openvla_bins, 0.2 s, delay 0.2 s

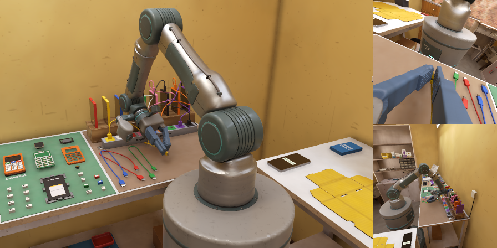R -77 89 1239, 53 70 -48, -79 20 -58, 5. Base. Camera 622, 3 -92 -39

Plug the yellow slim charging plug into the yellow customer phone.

116 110 134 152 125 144 0 128 128 128
